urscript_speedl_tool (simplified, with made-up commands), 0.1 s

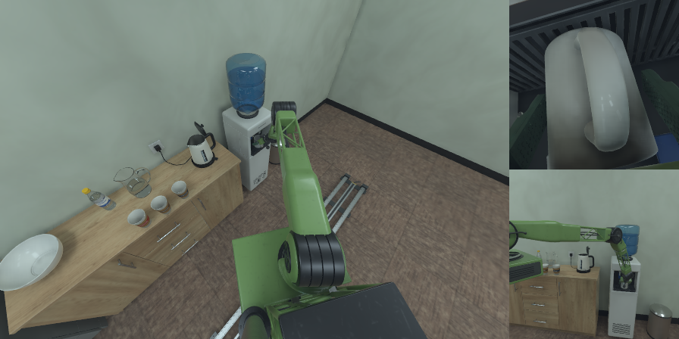R 27 1116 1144, -50 71 49, -70 0 -72, 96. Base. Camera 1838, 0 81 59, 100 0 0

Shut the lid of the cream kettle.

speedl(in_tool([0.003, 0.004, -0.002, 0.00, 0.00, 0.00]), a=5)
rq_move(8)
set_base([0.000, 0.000, 0.00])
